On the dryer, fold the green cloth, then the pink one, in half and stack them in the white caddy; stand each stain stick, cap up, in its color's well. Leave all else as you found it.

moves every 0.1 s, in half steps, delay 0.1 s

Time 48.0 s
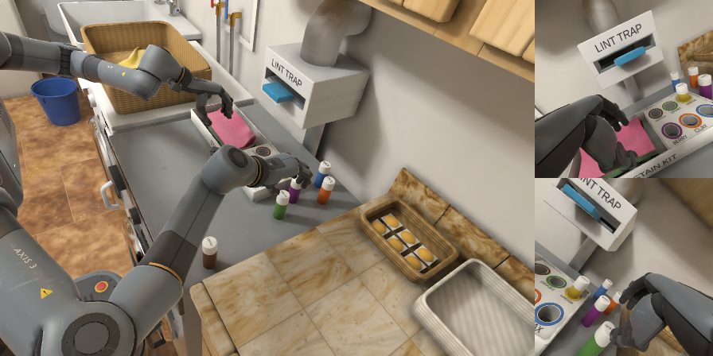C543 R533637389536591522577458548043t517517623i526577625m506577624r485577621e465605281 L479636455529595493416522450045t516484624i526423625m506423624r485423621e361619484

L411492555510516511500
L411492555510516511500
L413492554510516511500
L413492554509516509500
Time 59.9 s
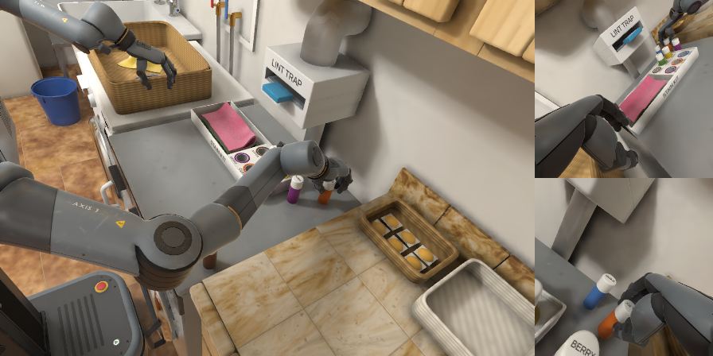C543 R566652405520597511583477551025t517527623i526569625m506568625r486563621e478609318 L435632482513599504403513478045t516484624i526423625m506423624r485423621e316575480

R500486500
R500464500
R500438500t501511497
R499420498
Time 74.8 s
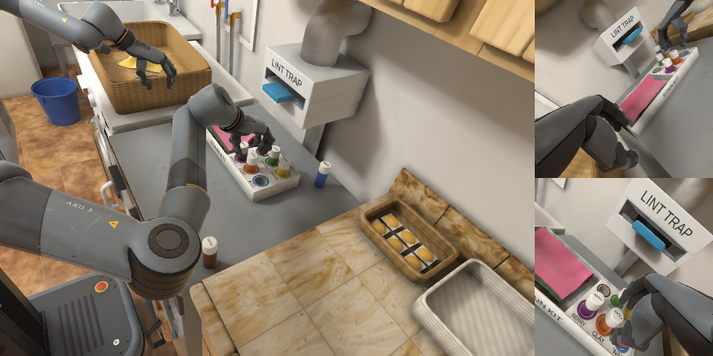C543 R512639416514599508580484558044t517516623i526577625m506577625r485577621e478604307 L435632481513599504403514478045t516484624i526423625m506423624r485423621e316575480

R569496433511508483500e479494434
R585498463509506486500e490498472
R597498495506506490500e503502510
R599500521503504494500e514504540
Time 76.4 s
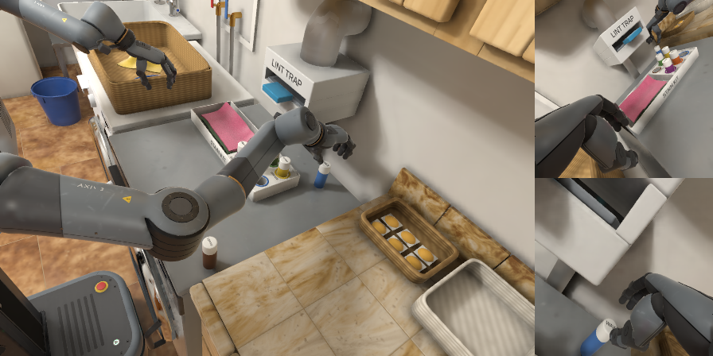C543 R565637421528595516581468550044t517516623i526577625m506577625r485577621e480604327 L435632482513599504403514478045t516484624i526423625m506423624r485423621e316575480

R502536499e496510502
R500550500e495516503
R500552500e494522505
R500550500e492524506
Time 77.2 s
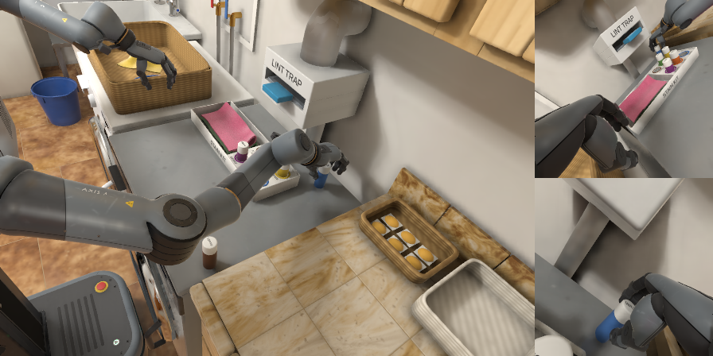C543 R566652421528595516581467550044t517516623i526577625m506577625r485577621e478610329 L435632482513599504403514478045t516484624i526423625m506423624r485423621e316575480

hold
Rt500504500i500497500m500497500r500497500
Rt500509500i499492500m500492500r501491500
Rt500513500i499488500m500488500r501488500
Rt500511500i499488500m500488500r501487500
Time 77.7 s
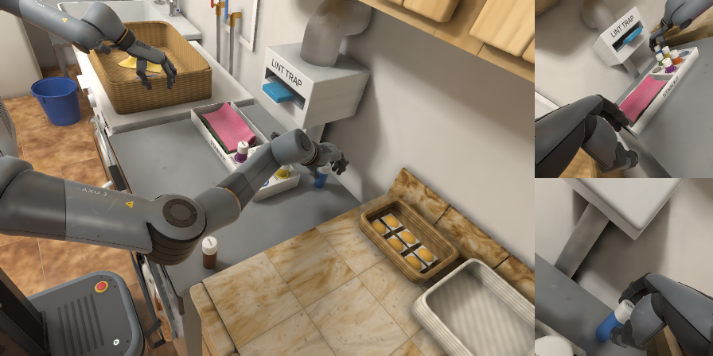C543 R566652421528595516581467550033t517522624i526572625m506572625r485572621e478610329 L435632482513599504403514478045t516484624i526423625m506423624r485423621e316575480

Rt501500500i500499500m500501500r500496500
Rt501504498i500498498m500503499
Rt502509497i500497498m500502499
hold
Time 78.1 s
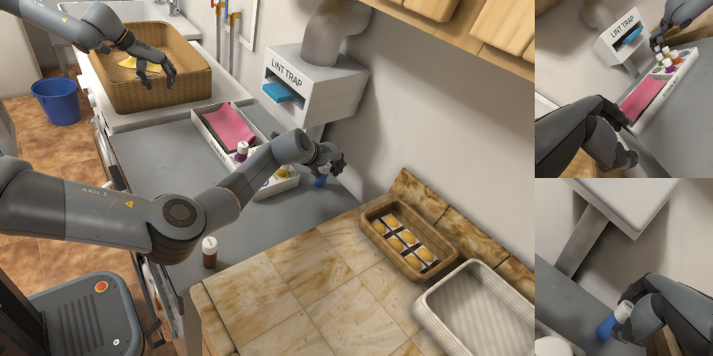C543 R566652421528595516581468550029t517524623i526569625m506569624r486565621e478610329 L435632482513599504403514478045t516484624i526423625m506423624r485423621e316575480

Rt501510498i499493499m500497499r500498499
hold
R500496500i499492498
R500478500i499492498r500499500
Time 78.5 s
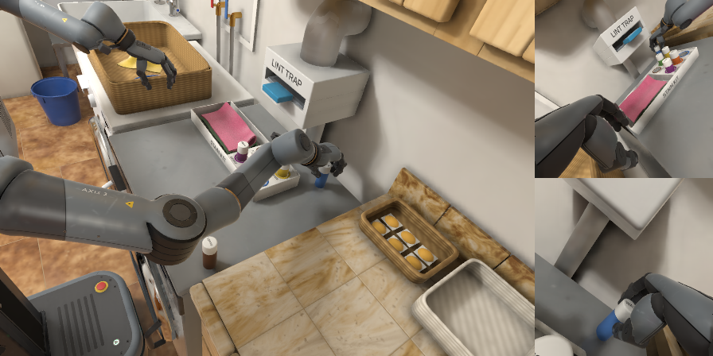C543 R566652421528595516581468550027t516525623i526569625m506568624r486564621e478610329 L435632482513599504403514478045t516484624i526423625m506423624r485423621e316575480

R497456499t501510498m500498500
R485436492e509474473
R469432484t502511498m500498500e508470455
R444450470e502482434
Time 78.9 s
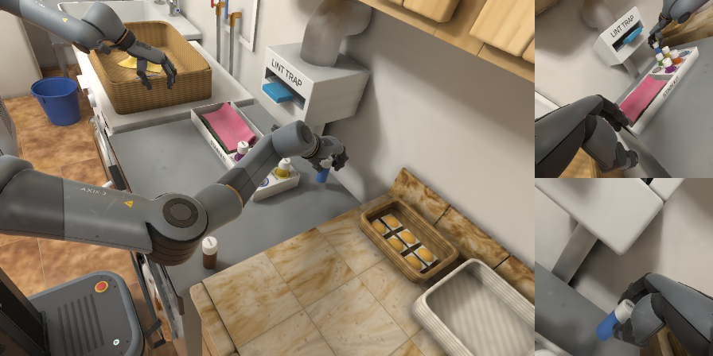C543 R564642420528595516581467549026t516525623i526569624m506568624r486563621e480605324 L435632482513599503403513478045t516484624i526423625m506423624r485423621e316575480

R421478460e494494418
R408494457
R405498464
R401496474497500504500
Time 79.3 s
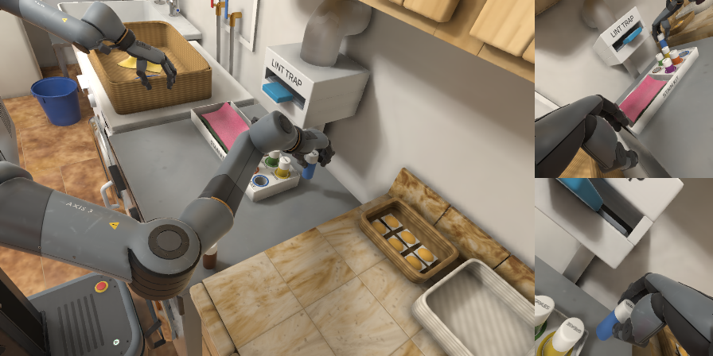C543 R547637412529594517580467549026t516525623i526569624m506567624r486563621e477605307 L435632481513599504403513478045t516484624i526423625m506423624r485423621e316575480

R401494486
R403496500497500504500
R412502507496500505500e498498492
R439516509
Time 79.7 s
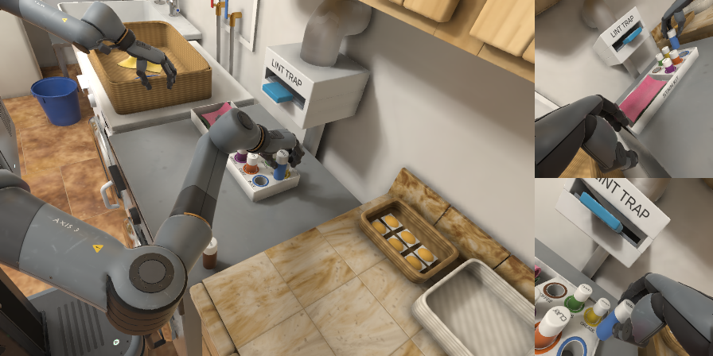C543 R526637410527595515581469550026t516525623i526569624m506567624r486563621e476606301 L435632482513599504403513478045t516484624i526423625m506423624r485423621e316575480

R469526505499500503500
R488522502
hold
hold
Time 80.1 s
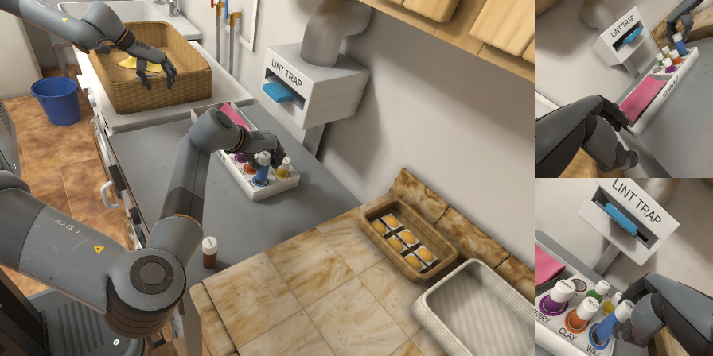C543 R519641411526596514582471550026t516525623i526569624m506567624r486563621e475607301 L435632482513599504403513478045t516484624i526423625m506423624r485423621e315575480

hold
hold
hold
R500502500498500501500
R500506500496500502500
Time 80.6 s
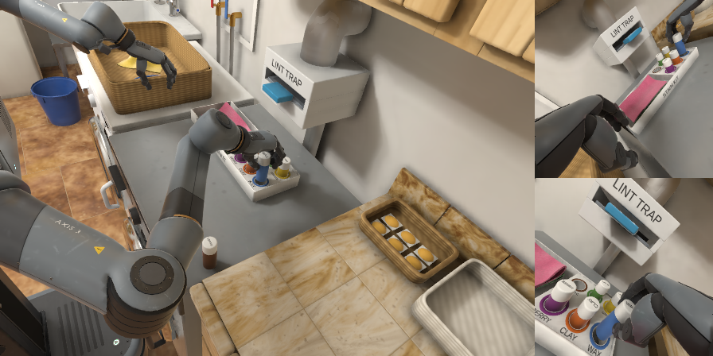C543 R519641411525596514582471550026t516525623i526569624m506567624r486563621e475607301 L435632482513599504403513478045t516484624i526423625m506423624r485423621e315575480

R500512500
R500518500
R499528498
R499532498
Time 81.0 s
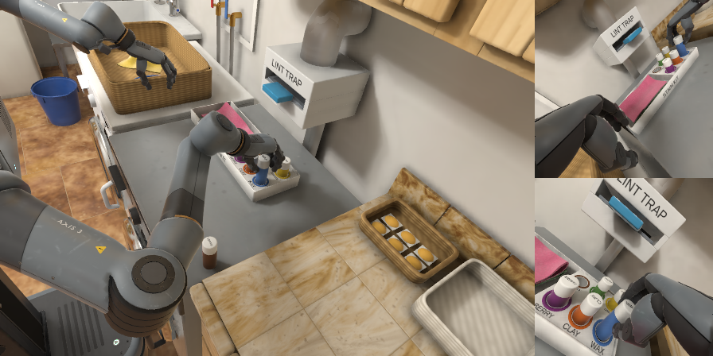C543 R519645411525596513582472550026t516525623i526569624m506567624r486563621e475609302 L435632482513599504403514478045t516484624i526423625m506423624r485423621e316575480

R497532499
R498526501
R500518500
R500512500
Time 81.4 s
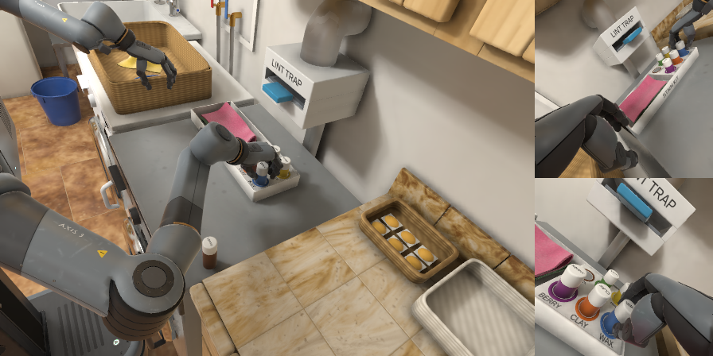C543 R519651411525596513582472550026t516525623i526569624m506567624r486563621e474612302 L435632482513599504403514478045t516484624i526423625m506423624r485423621e316575480

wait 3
Rt501506499i500496499
Rt500501500i500499500m500499500
Rt500499500i500501500m500501500r500501500
Rt500498500i500502500m500502500r500502500
Rt500498500i500502500m500503500r500503500
Rt500497500i500503500m500503500r500504500
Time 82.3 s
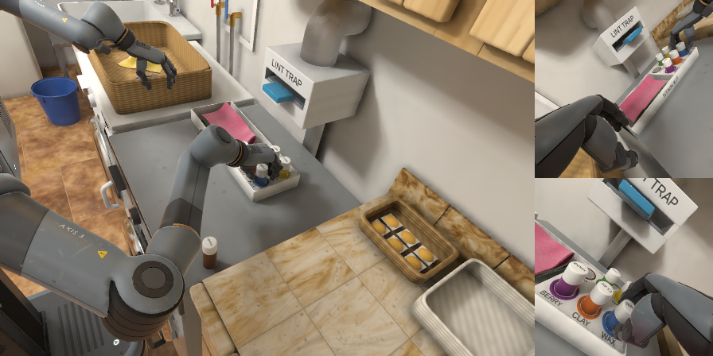C543 R519651411525596513582472550030t516523624i526571625m506569624r486564621e474612302 L435632482513599504403514478045t516484624i526423625m506423624r485423621e316575480

Rt500493500i501506500m500508500r499511500
Rt501494500r499511500
Ri500503500
hold
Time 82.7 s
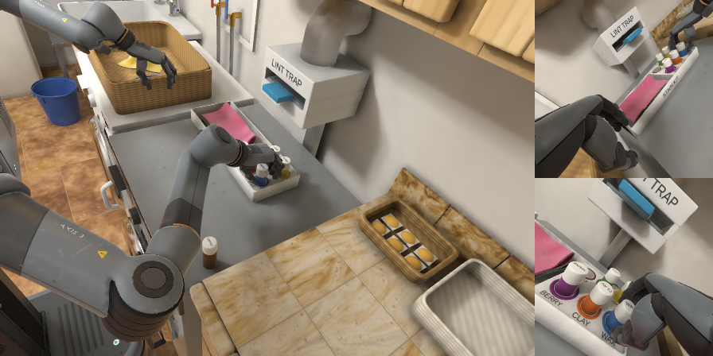C543 R519651411525596513582472550043t517517624i526577625m506576624r485575621e474612302 L435632482513599504403514478045t516484624i526423625m506423624r485423621e316575480

hold
hold
hold
Le499518503
Le496534505
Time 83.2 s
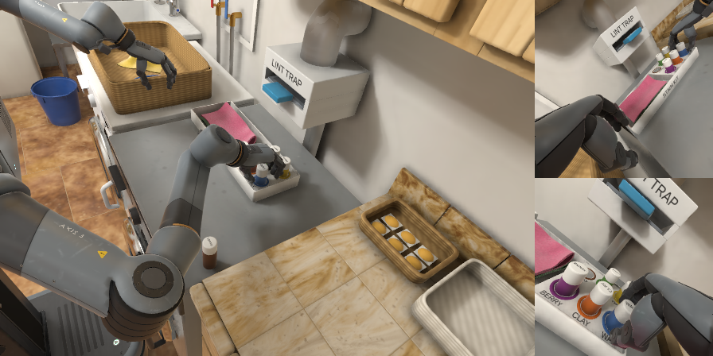C543 R519651411525596513582472550044t517516624i526577625m506577624r485577621e474612302 L435632482513599504403513478045t516484624i526423625m506423624r485423621e315576480

R500492500 L506500490e504530507
R501472497 L518502473499502498500e521504510
R505454484501500502500 L533502454500504496500e530528518
R516450456499500503500e500482487 L549502430502504495500e550592528
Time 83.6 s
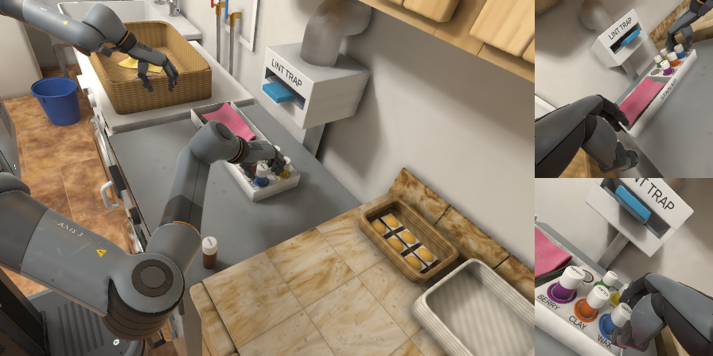C543 R520646410524596513582472550044t517516624i526577625m506577624r485577621e474609300 L439633477514599503403515479045t516484624i526423625m506423624r485423621e318582483

R524454429497500504500e489448440 L561504410501506493500e574622529
R527468412498500505500e481428424 L560504404501508493500e588606518
R531472403498500505500 L557502401501508493500
R532480400498500505500 L553502398501508493500
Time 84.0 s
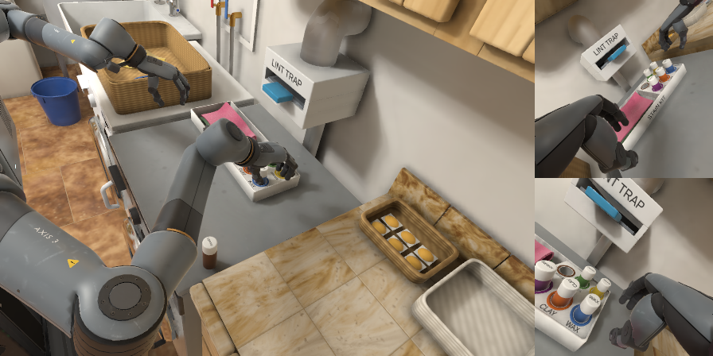C543 R526638392521597511583476550044t517516624i526577625m506577624r485577621e470598286 L452634457519598503403520484045t516484624i526423625m506423624r485423621e336605488

R531480403498500505500 L550502400501506493500
R531480403 L547504399499506494500
R532478405497500504500 L544504398499508494500
R531478403497502506500 L539504397501508493500
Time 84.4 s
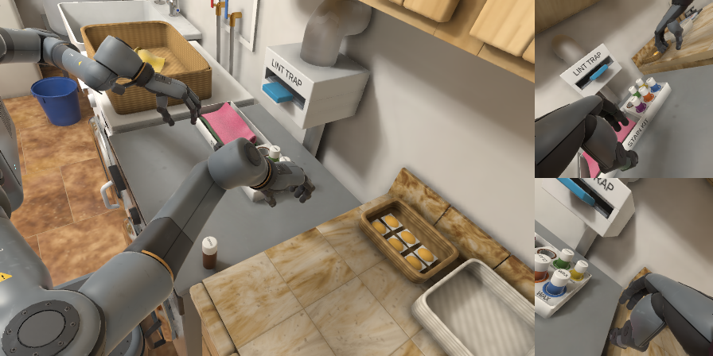C543 R532634371518598510583479551044t517516624i526577625m506577624r485577621e461584273 L463634435524597502404524489045t516484624i526423625m506423624r485423621e358618484

R531478403497502506500 L536504396500506491500
R531480403 L532504396500506491500e584530459
R534478404497500504500 L531504394501506493500e584522457
R532480405497500506500 L531504394499506494500e582520449
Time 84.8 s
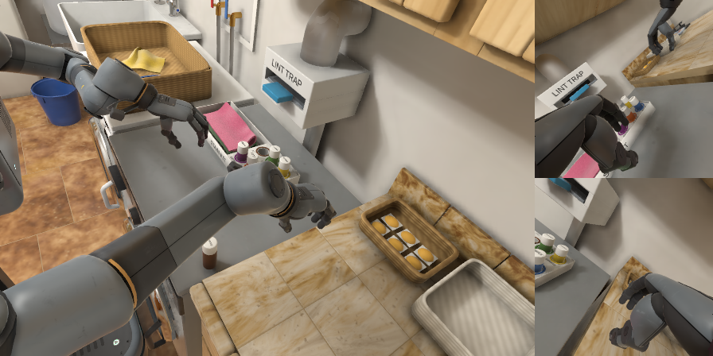C543 R539629350515599508584483551044t517516624i526577625m506577624r485577621e451569268 L471635412530596502405530493045t516484624i526423625m506423624r485423621e377625475

R528482416 L529504395499508494500e576518443
R522486434499502503500 L528504393499508494500e573514437
R512490458499502503500 L529504395501506493500e570508435
R505496479 L531504394501506493500e566502432
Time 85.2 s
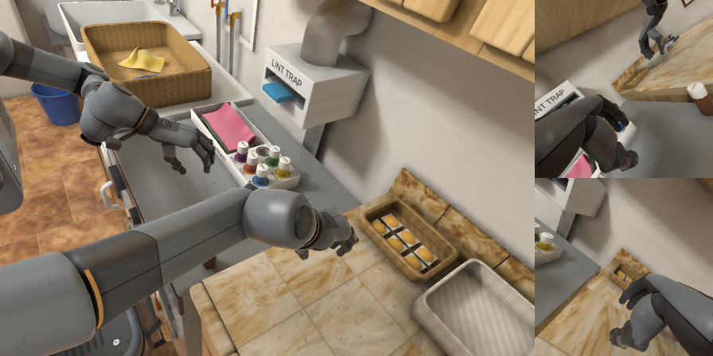C543 R544626335512599507585486550044t517516624i526577625m506577624r485577621e447563267 L478636389534594501406534498045t516484624i526423625m506423624r485423621e394628462

L530504392499506494500e560500429
L528504393498508492500e559488431
L529504395500508491500e555480433
L529506395501506493500e549482425
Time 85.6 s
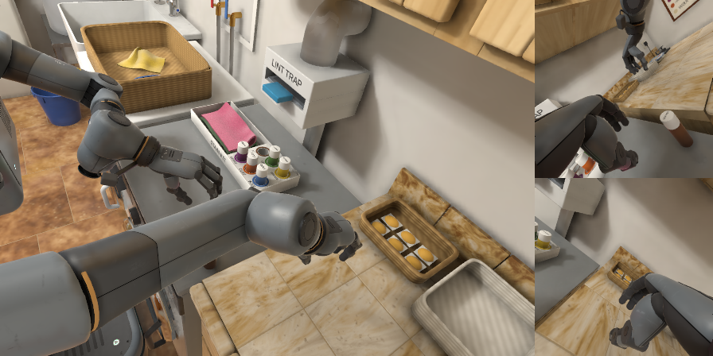C543 R544626334512599507585486550044t517516624i526577625m506577624r485577621e447563267 L485637366539592499408539502045t516484624i526423625m506423624r485423621e407626447

L526504403499506494500e538488426
L521502426e525492444
L513502455498504496500
L506500481
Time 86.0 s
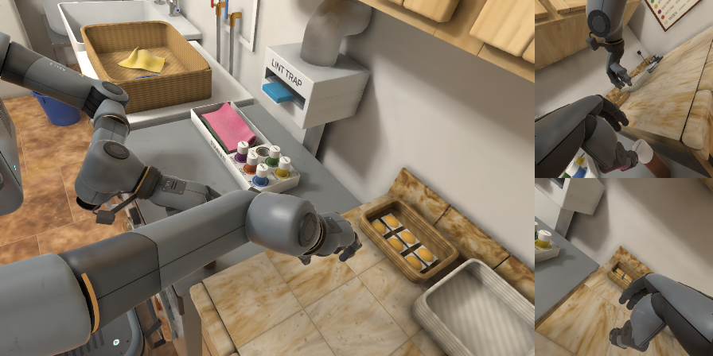C543 R544626334512599507585486550044t517516624i526577625m506577624r485577621e447563267 L490638349542591498409542505045t516484624i526423625m506423624r485423621e414624434

R499498503
hold
hold
hold
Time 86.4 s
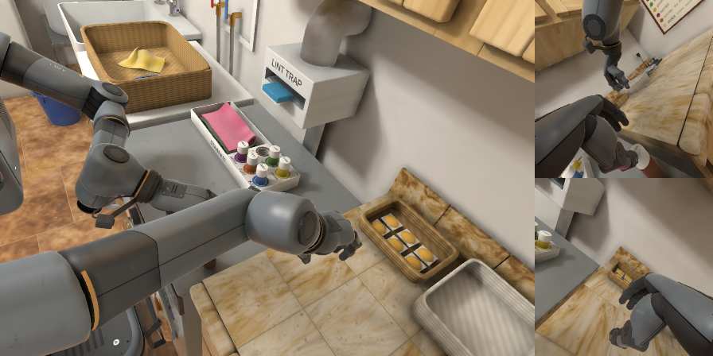C543 R544626335512599507585486550044t517516624i526577625m506577624r485577621e447563267 L490638349542591498410542506045t516484624i526423625m506423624r485423621e414624434

L503516505500498500500
L505532509
L504548507500498500500
L499556503
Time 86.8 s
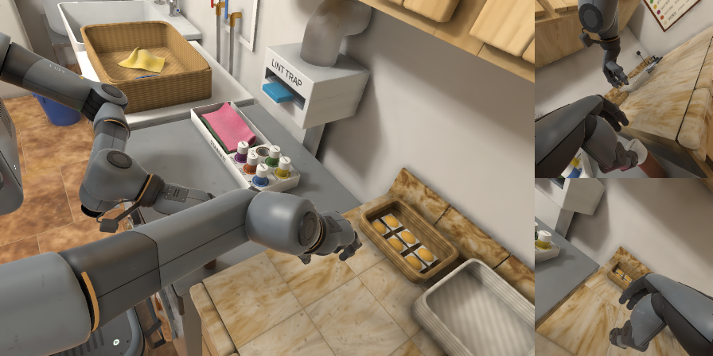C543 R544626335512599507585486550044t517516624i526577625m506577624r485577621e447563267 L491644350542591498409542505045t516484624i526423625m506423624r485423621e412626434

L498552501
L500538500e494506501
L500522500
hold
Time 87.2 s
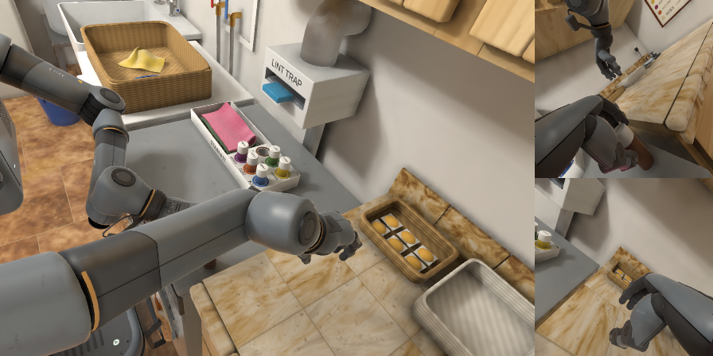C543 R544626335512599507585486550044t517516624i526577625m506577624r485577621e447563267 L491653350542591498410542505045t516484624i526423625m506423624r485423621e410628434

hold
hold
Lt500494500i499507500m500505500r501506500
Lt500488500i499512500m500511500r501511500
Lt500488500i499513500m500512501r501512500
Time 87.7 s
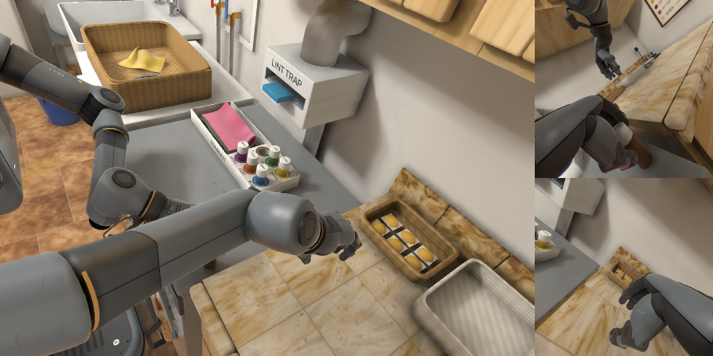C543 R544626335512599507585486550044t517516624i526577625m506577624r485577621e447563267 L491653350542591498409542505035t516479624i526429625m506428624r485428621e410628434

Lt501488500i499507500m500511500r501511500
Lt501497499i500502499m500498500r500504500
Lt502492497i500504498m500497498
Lt502488496i500506497m500499498
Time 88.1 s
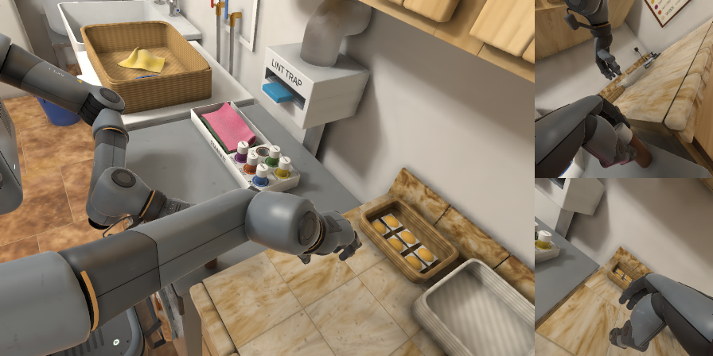C543 R544626335512599507585486550044t517516624i526577625m506577624r485577621e447563267 L491653350542591498409542505029t516477624i525432625m506430625r486437621e410628434

Lm500502498
Lt501492499i499507499m500503500r500501500
hold
L498486501
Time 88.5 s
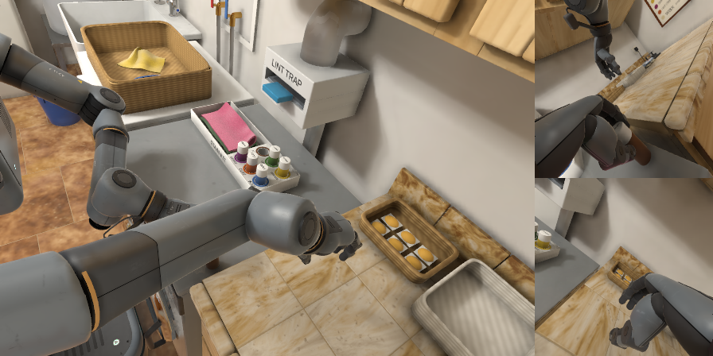C543 R544626334512599507585486550044t517516624i526577625m506577624r485577621e447563267 L491653350542591498409542505028t517476624i525432625m506431624r486437621e410628434

L499466503
L501452520500494500500
L502450551501484502500
L500462579499476503500t501490497e493496535
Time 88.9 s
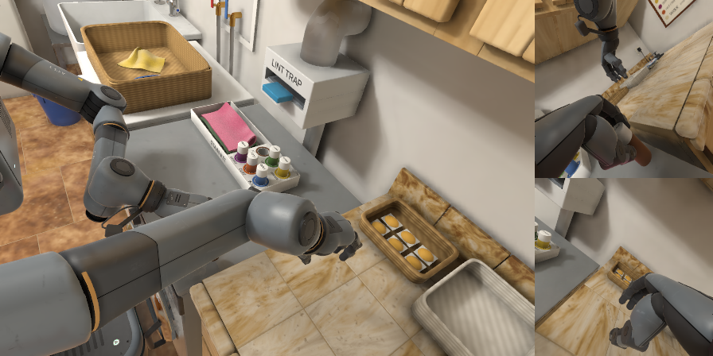C543 R544626334512599507585486550044t517516624i526577625m506577624r485577621e447563267 L491644355542591501409542500028t516476624i525433625m506431625r486437621e411627436

L500478597498472501500t501489497i500507498m500502499e486500543
L502490605500470500500t501488497e480504544
L502492605501468502500e477506539
L501492603499468503500e478506536
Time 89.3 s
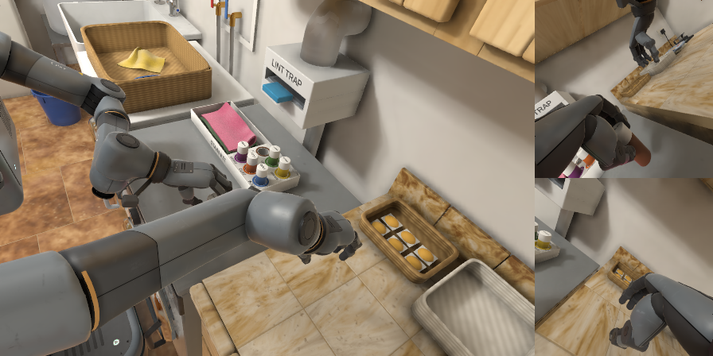C543 R544626335512599507585486550044t517516624i526577625m506577624r485577621e447563267 L491641377540591509411541480027t516476623i525433625m506431624r486437621e406627446

L503492602499468503500e480504535
L502492605501468502500e479502533
L503492606501468502500e478500532
L502492605501468502500e480500531
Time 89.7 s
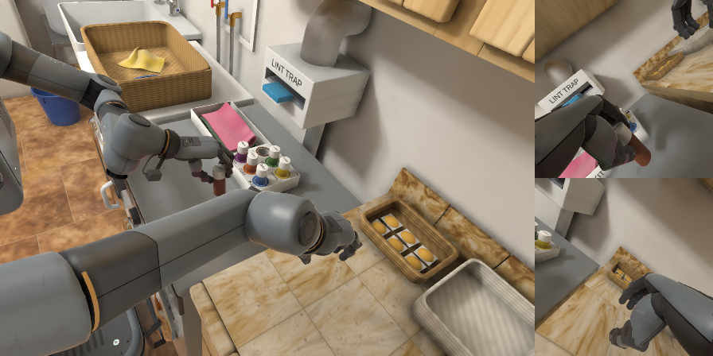C543 R544626335512599507585486550044t517516624i526577625m506577624r485577621e447563267 L491639400536592517418539459027t516476623i525433625m506431624r486437621e402628453

L503492602501468502500e482498530
L503492602501470502500
L503492602501470502500
L504494604499468503500
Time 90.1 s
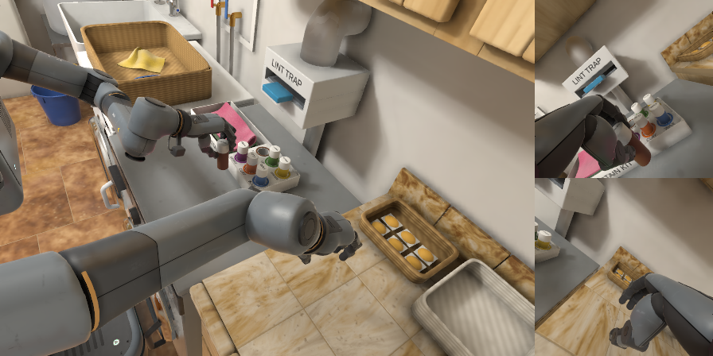C543 R544626335512599507585486550044t517516624i526577625m506577624r485577621e447563267 L491637423530592524429538441027t516476623i525433625m506431624r486437621e397628459

L510494603498468501500e492490520
L524496589500472500500e504484512
L541498571503476501500e519480497
L555504550501482502500e532480483
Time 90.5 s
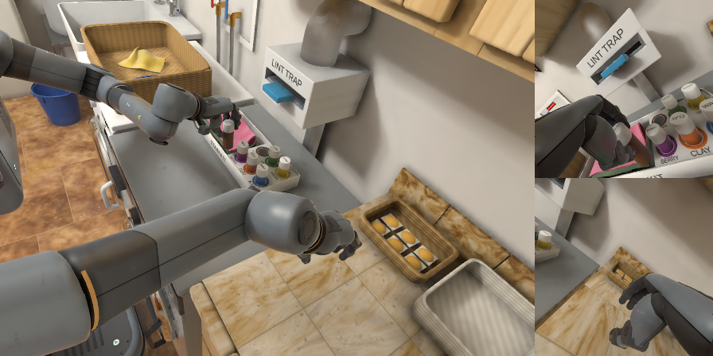C543 R544626335512599507585486550044t517516624i526577625m506577624r485577621e447563267 L495637442523593529442537427027t516476623i525433625m506431624r486437621e398625461

L562506533500486500500e538478474
L563506517500490500500e540478468
L561506505500494500500e540478464
L556506496502496499500e537478463
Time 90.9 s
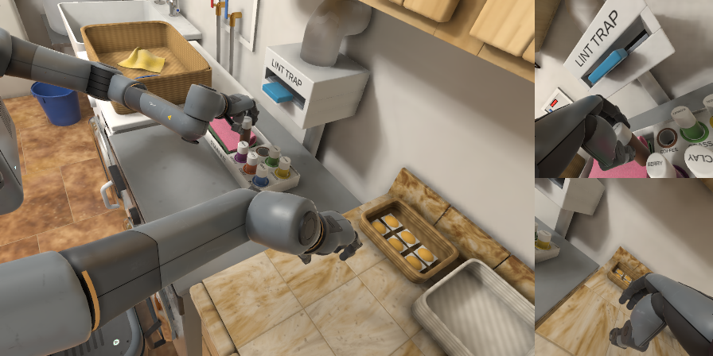C543 R544626335512599507585486550044t517516624i526577625m506577624r485577621e447563267 L509638448519593531448536422027t516476623i525433625m506431624r486437621e407620454

L553504489
L548506484
L540510486
L526508489
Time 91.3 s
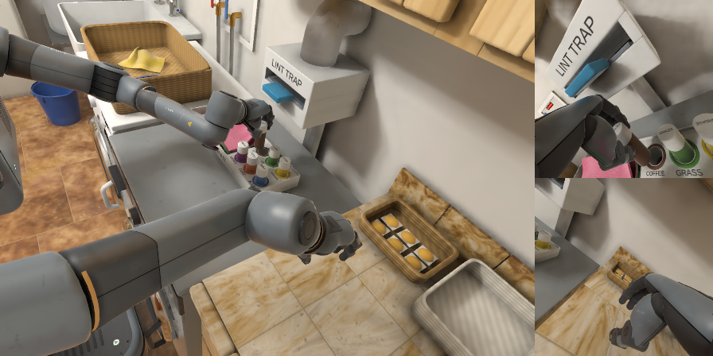C543 R544626334512599507585486550044t517516624i526577625m506577624r485577621e447563267 L519640446519593532449537422027t516476623i525433625m506431624r486437621e414616446

L511504494
hold
L498498501499500498500
hold
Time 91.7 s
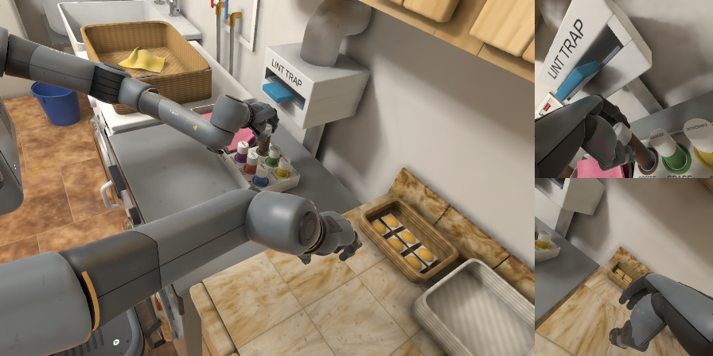C543 R544626335512599507585486550044t517516624i526577625m506577624r485577621e447563267 L520641445520593532449537422027t516476623i525433625m506431624r486437621e414616445

hold
L502502499496500502500
L503506501494500501500
L501510502
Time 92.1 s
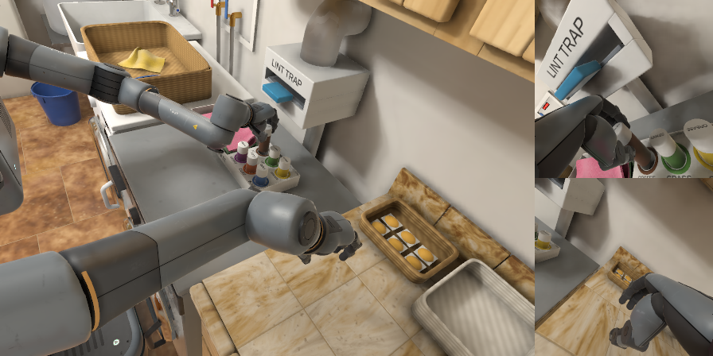C543 R544626335512599507585486550044t517516624i526577625m506577624r485577621e447563267 L521641445520594529449535421027t516476623i525433625m506431624r486437621e414616444

L498518501
L500528500
L500534500
L499530498t503488498m500503499
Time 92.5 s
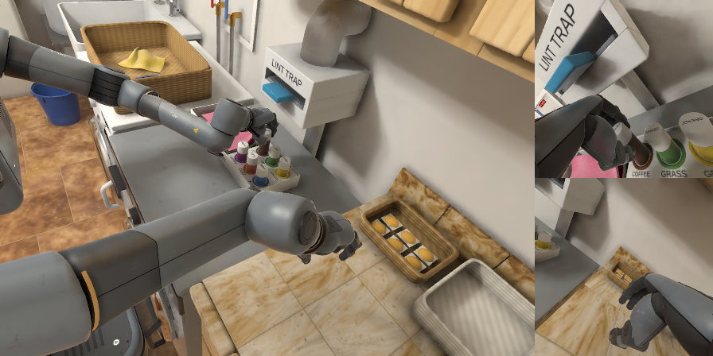C543 R544626335512599507585486550044t517516624i526577625m506577624r485577621e447563267 L521647445520594529449535421027t516476623i525433625m506431624r486437621e414618444

L499524498
L500518500
L500512500
hold
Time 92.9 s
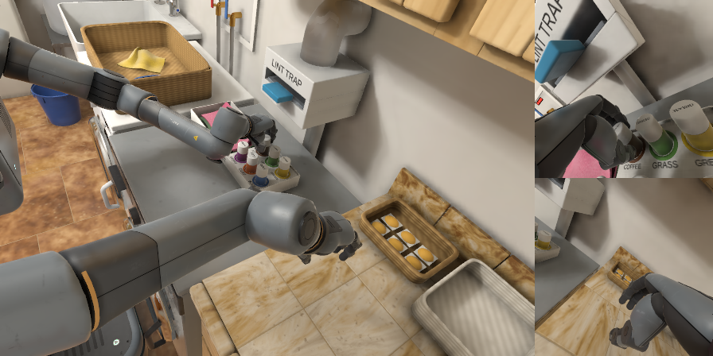C543 R544626335512599507585486550044t517516624i526577625m506577624r485577621e447563267 L521651445520594529449535421027t517476624i525433625m506431624r486437621e413619443

L498502501
L498500501
hold
Lt501491498i500506498m500502499
Lt500497500i500502500m500501500
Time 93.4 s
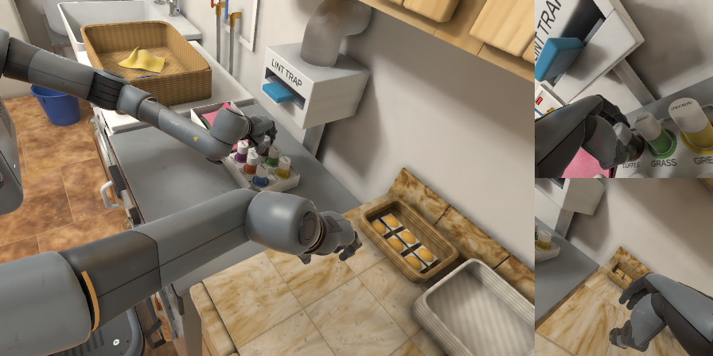C543 R544626335512599507585486550044t517516624i526577625m506577624r485577621e447563267 L521651445520594529449535421027t517475624i525432625m506431624r486437621e413619443

Lt500501500i500499500m500499500r500499500
Lt500501500i500499500m500498500r500498500
Lt500502500i500498500m500498500r500497500
Lt500502500i500498500m500497500r500497500
Lt500505500i501494500m500494500r499493500
